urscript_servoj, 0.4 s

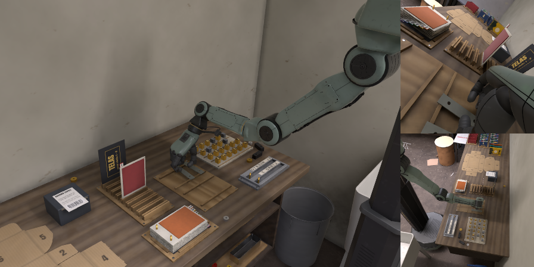R joints -11 35 53 37 -86 -87, 642 232 26, 0 0 -100, -10 99 0, 17, tips 22 31 129, 23 81 130, 8 52 90, -13 48 79. Torso joints 756. Base. Camera -426 928 899, 71 -51 -48, -57 -82 3
servoj([-0.1856, 0.6126, 0.9259, 0.6453, -1.4947, -1.5211])
rq_move(217)
set_thumb([0.022, 0.031, 0.129])
set_index([0.023, 0.081, 0.130])
set_middle([0.008, 0.052, 0.090])
set_ring([-0.013, 0.048, 0.079])
set_torso([0.756])
set_base([0.000, 0.000, 0.0000])

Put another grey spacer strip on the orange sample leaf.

servoj([-0.1849, 0.6269, 0.8467, 0.6494, -1.4431, -1.5613])
set_thumb([0.022, 0.030, 0.129])
set_middle([0.008, 0.053, 0.089])
set_ring([-0.013, 0.048, 0.080])
set_base([0.000, 0.000, 0.0001])
